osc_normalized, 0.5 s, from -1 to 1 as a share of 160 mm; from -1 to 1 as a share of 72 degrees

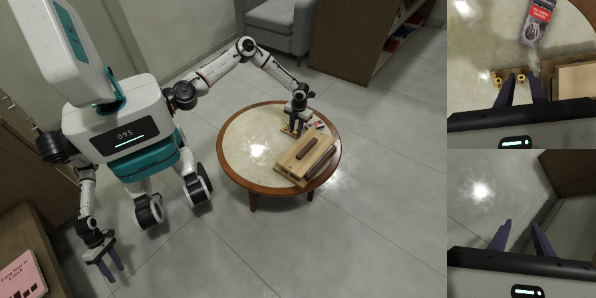R 333 -323 322, 57 0 -82, 71 -49 50, 50. L 131 714 440, 0 0 -100, 94 34 0, 32. Base. Camera 785 149 1364, -62 16 -77, 41 90 -14

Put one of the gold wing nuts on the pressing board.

[0.000, 0.000, 0.000, 0.000, 0.000, 0.000, 0.23, 0.001, 0.000, 0.002, 0.000, 0.000, -0.003, 1.00, 0.000, 0.000, 0.000]
